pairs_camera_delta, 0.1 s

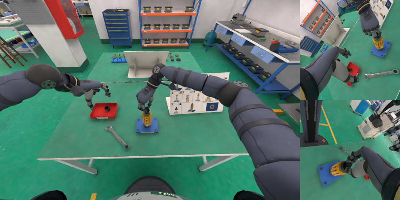R -20 48 604, 1 67 74, -75 50 -44, 12, tips 14 33 124, 24 60 125, 6 59 126, -10 40 59, -21 39 53. L -239 1 505, 0 67 74, -49 64 -58, 80, tips 15 1 125, 24 -94 126, 6 -94 125, -10 -41 67, -21 -39 60. Base. Head 0 48. Camera 685, 0 -67 -74

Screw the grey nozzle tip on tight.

R: position x=+1 y=+0 z=+0 rotation rx=+0.0 ry=+17.7 rz=+20.4 grip=-11 thumb thumb_x=+3 thumb_y=+18 thumb_z=-6 index index_x=-2 index_y=-10 index_z=-3 middle middle_x=+0 middle_y=-10 middle_z=-4 ring ring_x=+0 ring_y=+1 ring_z=-1 little little_x=+0 little_y=+1 little_z=-1 | L: position x=+0 y=+0 z=+0 thumb thumb_x=+0 thumb_y=+0 thumb_z=+0 index index_x=+0 index_y=+0 index_z=+0 middle middle_x=+0 middle_y=+0 middle_z=+0 ring ring_x=+0 ring_y=+0 ring_z=+0 little little_x=+0 little_y=+0 little_z=+0 | base forward=+0 left=+0 turn_left=+0.0
